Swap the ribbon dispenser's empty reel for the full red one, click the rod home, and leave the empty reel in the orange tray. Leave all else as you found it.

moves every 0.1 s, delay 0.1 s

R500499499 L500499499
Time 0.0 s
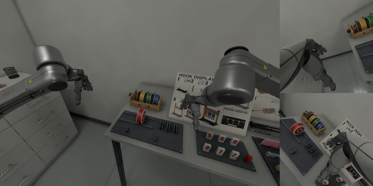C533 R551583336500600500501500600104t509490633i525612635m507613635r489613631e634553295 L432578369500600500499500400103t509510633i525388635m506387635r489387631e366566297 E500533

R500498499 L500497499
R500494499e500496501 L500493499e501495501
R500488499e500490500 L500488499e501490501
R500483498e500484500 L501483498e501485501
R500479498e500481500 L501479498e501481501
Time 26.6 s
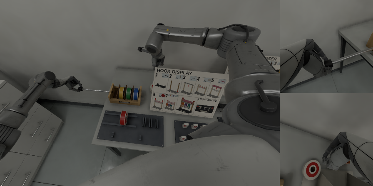C555 R532637399500598478552519583000t518543631i519554631m507548568r489546560e591558348 L391664378542591495488500401010t516468634i516431635m507451567r489453560e380597272 E477554

Ri498513504m500500506r500499506 Lt500467486
R499499499500500500500m500500502r500500504 Lt500467486
Rm500500502 Lt500467486
Rm500500502 Lt500467486
Rm500500502 Lt500467486
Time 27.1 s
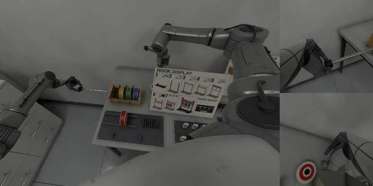C555 R537637401499597477554520582009t516532634i517569635m507547579r489544571e596558346 L391664378542591495488500401010t516468634i516431635m507451567r489453560e381597272 E477554

R500500498500500499500t500497500i500502500 Lt500467486
R496504497499502496500t499494500i500506500 Lt500467486
R491510495498504492500t499491500i500509500 Lt500467486
R487517493496505488500t498490500i499511500 Lt500467486
R484522492495506484500t498490500i499511500 Lt500467486
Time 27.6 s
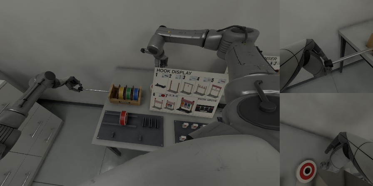C555 R535641399506597475558517579021t514525634i517577635m507547580r489544572e591559348 L391664379542591495488500401010t516468634i516431635m507451567r489453560e380597272 E477554

R483525490496507483500t499489500i500510500 Lt500467486
R484525489496507483500t498489500i500510500 Lt500467486
R487524490497506484500t498489500i500510500 Lt500467486
R489521490497505487500t498490500i500511500 Lt500467486
R492516492498503491500t498490500i500511500 Lt500467486
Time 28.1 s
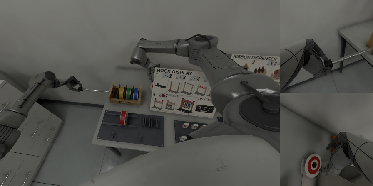C555 R529655394530588464571504570046t512508634i516594636m507547580r489544572e566570354 L391664378542591495488500401010t516468634i516431635m507451567r489453560e381597272 E477554

R495510495499502494500t498490500i500510500 Lt500467486
R498504497t498490499i500510499 Lt500467486
Rt499492499i501508499 Lt500467486
Rt499495499i500505499 Lt500467486
Ri500501500 Lt500467486
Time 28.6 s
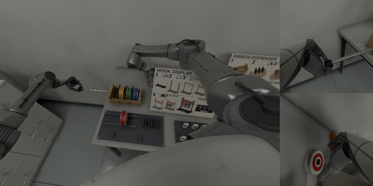C555 R527658393535585462573500568071t509492633i516611635m507547580r489544572e556574354 L391664378542591495488500401010t516468634i516431635m507451567r489453560e380597272 E477554

Lt500467486
Lt500467486
Lt499467486
R500499498 Lt499467486i506534484
Lt499467486
Lt499467486i506534484
R500498499 Lt499467486
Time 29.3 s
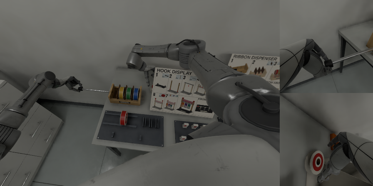C555 R527658393535585462573500568072t509491633i516611635m507547580r489544572e556574354 L391664378542591495488500401010t516468634i518431635m507451567r489453560e380597272 E477554

Lt500467486
Re492496502 Lt499467486
R500499498e487485505 Lt499467486
R500499499e483480506 Lt499467486
Re482480505 Lt500467486
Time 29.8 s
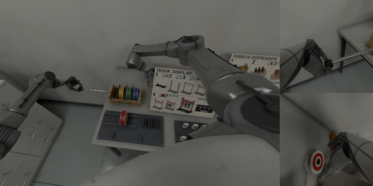C555 R526658392536585462573500568072t509491633i516611635m507547580r489544572e555571355 L391664378542591495488500401010t516468634i517431635m507451567r489453560e380597271 E477554

R500498499500500500500e481481504 Lt500467486
Re481482503 Lt500467486
Re480482502 Lt500467486
Re479483501 Lt500467486
Re477484500 Lt500467486
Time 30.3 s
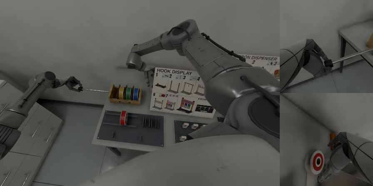C555 R527659393536585462573500568072t509491633i516611635m507547580r489544572e546559357 L391664378542591495488500401010t516468634i517431635m507451567r489453560e380597272 E477554

Re476485499 Lt500467486
Re476487498 Lt500467486
R501498499e481492498 Lt500467486
Re490500499 Lt500467486
Lt500467486
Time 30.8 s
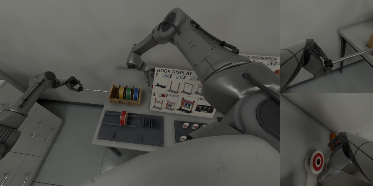C555 R527658393536585462573500568072t509491633i516611635m507547580r489544572e536550357 L391664378542591495488500401010t516468634i517431635m507451567r489453560e381597272 E477554

Lt500467486
Lt500467486
R501500499 Lt500467486
R505507496e503513500 Lt500467486
R508516492e509522500 Lt500467486
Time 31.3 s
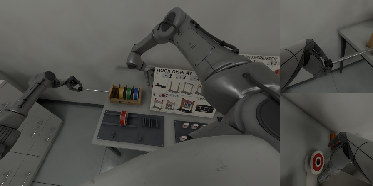C555 R527659393536585462573500568072t509491633i516611635m507547580r489544572e535549357 L391664378542591495488500401010t516468634i517431635m507451567r489453560e380597271 E477554

R511520491e511523499 Lt500467486
R511519491e508522499 Lt500467486
R508515492e506517498 Lt500467486
R506513492t500503500i500499500 Lt500467486
R505511493t501507501i500495501 Lt500467486
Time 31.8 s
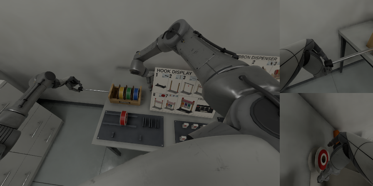C555 R531669389536585462573500568072t509491633i516611635m507547580r489544572e541559357 L391664378542591495488500401010t516468634i517431635m507451567r489453560e380598271 E477554

R505510494t501509501i500492501 Lt500467486
R503505496t502510500i500491500 Lt500467486
Rt502510500i500490500 Lt500467486
Rt500501500i500498500 Lt500467486
Rt499512501i500487502m500500497r500500497 Lt500467486
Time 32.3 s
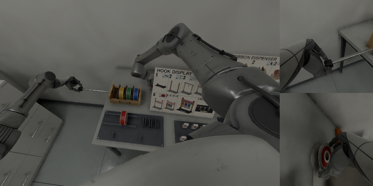C555 R533673387536585462573500568056t511502634i516601635m507547580r489544572e542562356 L391664378542591495488500401010t516468634i517431635m507451567r489453560e381598272 E477554

Rt500524500i501476501 Lt500467486
Rt501529499i502472500m500500496r500500497 Lt500467486
Rt501531498i502472499m500500497r500500497 Lt500467486
Rt501531498i501472498m500500497r500500497 Lt500467486
R501498499t501531498m500500497r500500497 Lt500467486
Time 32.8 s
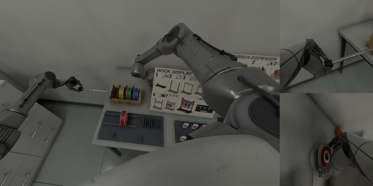C555 R533673387536585462573500568052t511503634i517597636m507547575r489544567e542562357 L391664378542591495488500401010t516468634i517431635m507451567r489453560e381598272 E477554

R500491501t501530498m500500497r500501497 Lt500467486
R500483505t501530498i501475499m500500497r500501497 Lt501467486
R503478514t501530498m500500497r500501497 Lt501467486
R508477523t501530498m500500497r500501497 Lt501467486
R516475531500501500500t501530498m500501497 Lt501467486
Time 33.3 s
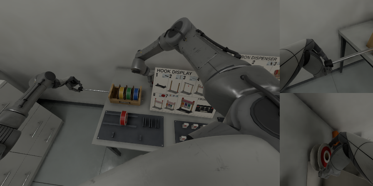C555 R534666392536585462573500568052t511503634i517595636m507547570r489545562e543557357 L391664378542591495488500401010t516468634i517431635m507451567r489453560e381598272 E477554

R524474535t501530498r500501499 Lt501467486
R536479529500501500500t501530498m500501499 Lt501467486
R546487519500502500500t501530498 Lt501467486
R552493511501502500500t501530498 Lt501467486
R554498504501502500500t501530498 Lt501467486
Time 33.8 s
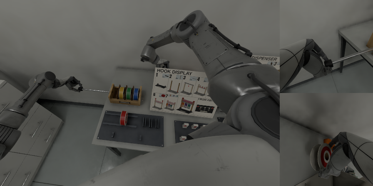C555 R552656406534585460575500566052t511503634i517595636m507548568r489546561e553552358 L391664378542591495488500401010t516468634i517431635m507451567r489453560e381598271 E477554

R554500500500503500500t501530498 Lt501467486
R554501500500503500500t501530498 Lt501467486
R555501500501503499500t501530498 Lt501467486
R554501499501503499500t501530498 Lt501467486
R549501499500502500500t501530498e526508493 Lt501467486
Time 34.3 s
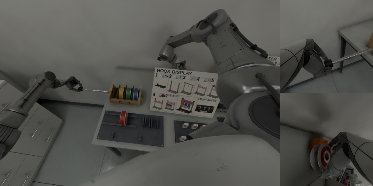C555 R582657407533585459579500562052t511503634i517595636m507548568r489546561e570551356 L391664378542591495488500401010t516468634i517431635m507451567r489453560e380598272 E477554

R543500499500502500500t501530498 Lt501467486
R533499499501502500500t501530498 Lt501467486
R521499499t500530498 Lt501467486
R510499498t500530498 Lt501467486
Rt500530498 L500499498t501467486
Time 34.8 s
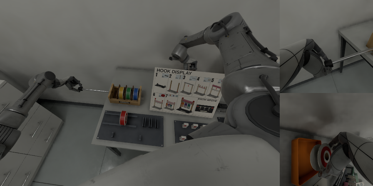C555 R600657407531585458580500559052t511503634i517595636m507548568r489546561e581552353 L391664378542591495488500401010t516468634i517431635m507451567r489453560e380597272 E477554

R499498498t500530498 Lt501467486
Rt500530498 Lt501467486
Rt500530498 Lt501467486
Rt500530498 Lt501467486
Rt500530498 Lt501467486
R499498498t500530498 Lt501467486
Rt500530498 Lt501467486
R499498498t500530498 Lt501467486
Rt500530498 Lt501467486
Rt500530498 Lt501467486
R499501499501500501500t500530498 Lt501467486
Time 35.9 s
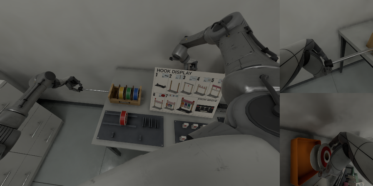C555 R600657407531585458580500559052t511503634i517595636m507548568r489546561e582552352 L391664378542591495488500401010t516468634i517431635m507451567r489453560e380597271 E477554

R499508499502500503500t500530498 Lt501467486
R499515499503500503500t500530498 Lt501467486
R499521499502500502500t500530498 Lt501467486
R499522498501500501500t500530498 Lt502467486
R499518499t500530498 Lt502467487
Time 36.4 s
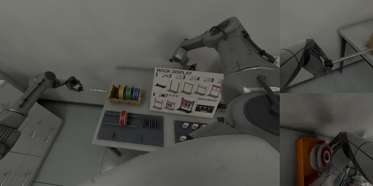C555 R600664408528587460581501559052t511503634i517595636m507548568r489546561e582557352 L391664378542591495488500401010t516468634i517431635m507451567r489453560e380597272 E477554

R499513499t500530498 Lt502467487
R500509498t500530498 Lt502467486
R500506498t500517500i501486500 Lt502467486
R500502498t500502500i500499500 Lt502467486
Rt500499500i499500500 Lt502467486
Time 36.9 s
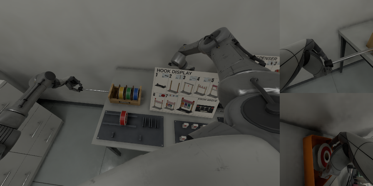C555 R600672408528588461580501559053t511503634i517595636m507548568r489546561e579564352 L391664378542591495488500401010t516468634i517431635m507451567r489453560e380597271 E477554

Ri500499500 Lt502467486
Rt500501500i500499500 Lt502467486
Rt500501500i500500501 Lt502467486
Rt500498501i500503501 Lt502467486
Rt499493500i500509500m500499505r500498505 Lt502467486
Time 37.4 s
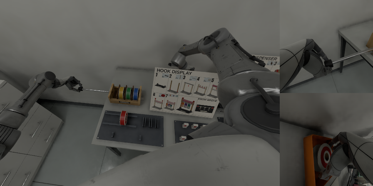C555 R600672408528588461580501559058t510499633i517599635m507548568r489546561e579564352 L391664378542591495488500401010t516468634i517431635m507451567r489453560e380597272 E477554

Rt498490499i500510499m500498508r500497507 Lt502467486
Rt499493499i500508499m500498508r500498507 Lt502467486
Rt500499500i500502499m500500506r500500505 Lt502467486
Rm500501504r500500503 Lt502467486
Rt500502501r500500502 Lt502467486
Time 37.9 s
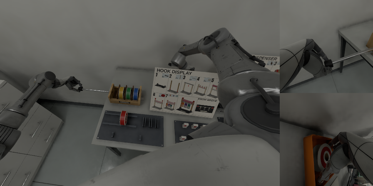C555 R600672408528588461580501559072t509490633i517609635m507546577r489544569e579564352 L391664378542591495488500401010t516468634i517431635m507451567r489453560e380597272 E477554

Lt502467486
Rm500500501r500500501 Lt502467486
Lt502467486
Lt502467486
Lt502467486
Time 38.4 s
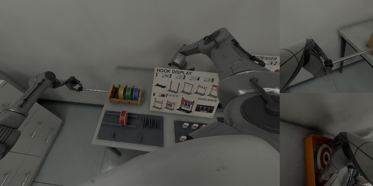C555 R600672408528588461580501559069t509492634i517606636m507547580r489543571e579564352 L391664378542591495488500401010t516468634i517431635m507451567r489453560e380597272 E477554

Lt502467486
Lt502467486
Lt502467486
Lt502467486
Lt502467486
R499493498 Lt502467486
R499483498 Lt502467486
R500476499 Lt502467486
R500474499 Lt502467486
R496476498 Lt503467486
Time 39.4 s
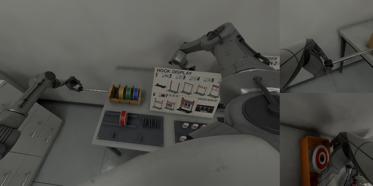C555 R600667408528588461580501560069t509492633i517606636m507547580r489543571e581559352 L391664378542591495488500401010t516468634i517431635m507451567r489453560e380597271 E477554

R489480496 Lt503467486
R478483495499500500500 Lt503467486
R465481493498498501500 Lt503467486
R454480492498497502500 Lt503467486
R449481492498496502500 Lt503467486
